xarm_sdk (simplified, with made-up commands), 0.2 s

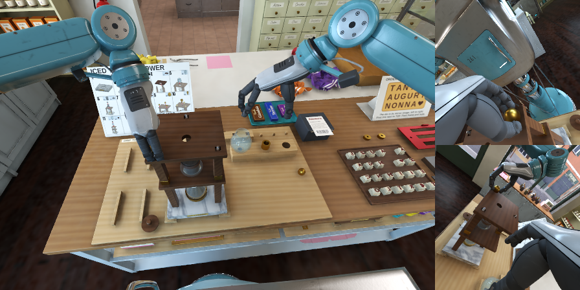R 466 -160 1122, 0 1 -100, 26 97 0, 90, tips 15 -7 124, 23 96 127, 7 100 125. L 390 109 1106, -2 -1 -100, 93 37 -2, 24, tips 16 -27 124, 23 -66 125, 7 -66 126. Base. Camera 119 -8 1439, 63 -6 -78, -10 -100 0
right.set_servo_cartesian([466.0, -159.8, 1121.6, 179.7, -0.3, 164.9])
right.set_gripper_position(797)
right.move_thumb(14.7, -6.8, 124.0)
right.move_index(23.2, 96.5, 127.0)
right.move_middle(6.7, 99.9, 125.0)
left.set_servo_cartesian([389.8, 109.0, 1106.3, -178.8, 0.0, 111.9])
left.set_gripper_position(211)
left.move_thumb(15.9, -27.4, 124.2)
left.move_index(23.3, -66.3, 125.2)
left.move_middle(6.7, -66.2, 125.6)
base.move(0.0, 0.0, 0.0)

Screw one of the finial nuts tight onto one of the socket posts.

right.set_servo_cartesian([465.9, -159.4, 1121.9, 179.8, -0.2, 164.9])
right.set_gripper_position(800)
right.move_thumb(14.8, -6.3, 124.3)
right.move_index(24.3, 100.2, 125.1)
right.move_middle(6.7, 99.7, 125.0)
left.set_servo_cartesian([389.0, 109.9, 1106.3, -178.5, 0.3, 140.4])
left.set_gripper_position(256)
left.move_thumb(15.9, -24.4, 124.2)
left.move_index(23.3, -68.5, 125.2)
left.move_middle(6.7, -69.2, 125.6)
base.move(-0.1, 0.0, 0.0)
